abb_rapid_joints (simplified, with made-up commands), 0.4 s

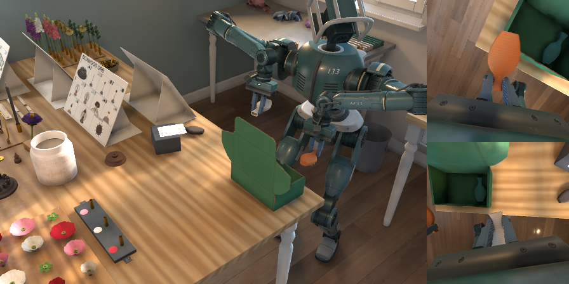R joints 134 40 -110 125 -69 77 -102, 365 -128 237, 21 0 -98, 1 -100 0, 21. L joints 118 40 -112 128 96 -74 84, 366 129 141, 14 0 -99, 0 -100 0, 21. Torso joints 297. Base. Camera 1647 609 1109, -66 -49 -57, -60 80 0
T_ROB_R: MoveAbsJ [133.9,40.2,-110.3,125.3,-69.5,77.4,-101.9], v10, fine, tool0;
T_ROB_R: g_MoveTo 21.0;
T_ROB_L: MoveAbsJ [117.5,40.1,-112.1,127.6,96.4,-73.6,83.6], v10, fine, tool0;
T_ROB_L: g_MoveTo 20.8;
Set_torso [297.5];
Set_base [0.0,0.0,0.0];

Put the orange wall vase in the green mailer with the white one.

T_ROB_R: MoveAbsJ [133.8,40.2,-110.3,125.1,-69.4,77.5,-102.1], v10, fine, tool0;
T_ROB_R: g_MoveTo 11.7;
T_ROB_L: MoveAbsJ [114.6,36.5,-111.2,119.1,98.7,-74.1,74.7], v100, fine, tool0;
T_ROB_L: g_MoveTo 12.3;
Set_base [0.1,0.2,0.0];
